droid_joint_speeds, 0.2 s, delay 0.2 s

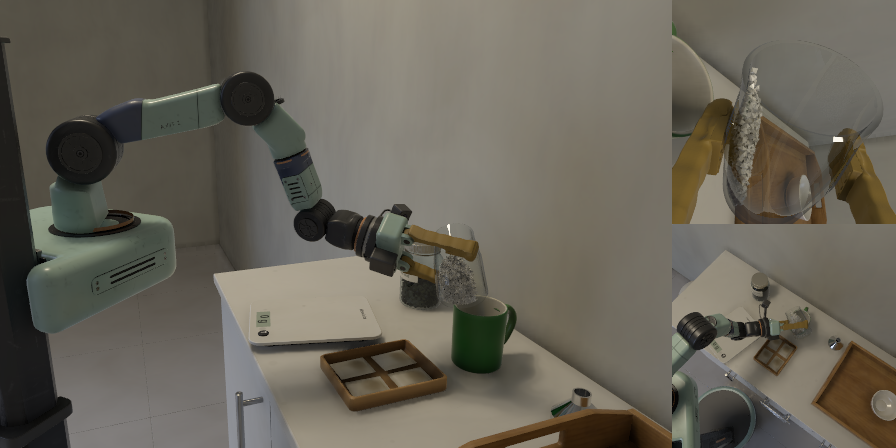R joints 53 65 95 -143 62 -69, 261 -465 171, 8 -97 -21, -53 -22 82, 67. Torso joints 793. Camera -474 -594 439, 88 38 -27, 40 -92 1

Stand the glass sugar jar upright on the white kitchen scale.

[-0.36, -0.20, 0.57, 0.14, 0.17, 0.86, 0.41, 0.000]
